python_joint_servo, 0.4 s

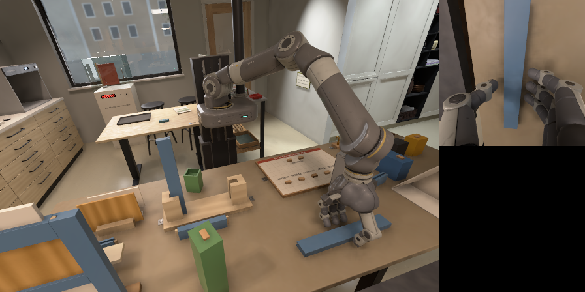R joints -39 65 -41 72 28 64 154, 731 188 37, 7 0 -100, -100 0 -7, 57, tips 0 -41 175, 30 40 178, 0 40 178, -30 40 178. Torso joints 885. Base. Camera 1030 -229 554, -86 18 -47, 25 96 -9
arm.servo_j([-0.680, 1.141, -0.717, 1.254, 0.491, 1.112, 2.688])
arm.gripper.move(0.057)
arm.move_thumb(0.000, -0.041, 0.175)
arm.move_index(0.030, 0.040, 0.178)
arm.move_middle(0.000, 0.040, 0.178)
arm.move_ring(-0.030, 0.040, 0.178)
torso.move(0.885)
base.move(0.000, 0.000, 0.000)

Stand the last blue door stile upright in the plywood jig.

arm.servo_j([-0.676, 1.159, -0.708, 1.252, 0.508, 1.088, 2.689])
arm.gripper.move(0.056)
arm.move_thumb(0.000, -0.039, 0.175)
arm.move_index(0.030, 0.038, 0.178)
arm.move_middle(0.000, 0.038, 0.178)
arm.move_ring(-0.030, 0.038, 0.178)
